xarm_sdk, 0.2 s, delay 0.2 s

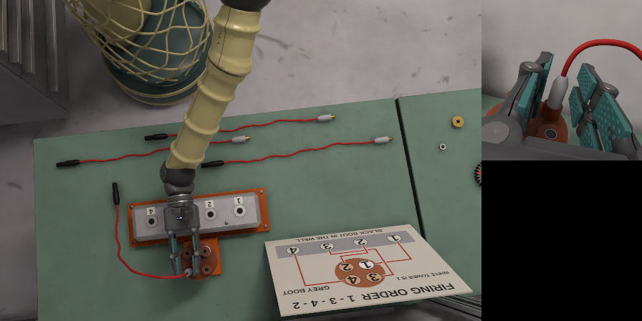R 703 -772 185, 56 -83 1, -83 -56 1, 32. Camera 779 -643 1175, -8 16 -98, 89 45 0
arm.set_servo_cartesian([703.4, -772.0, 184.9, 62.6, -89.1, 61.4])
arm.set_gripper_position(240)

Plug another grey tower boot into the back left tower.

arm.set_servo_cartesian([700.7, -744.7, 190.8, 220.2, -88.4, -97.6])
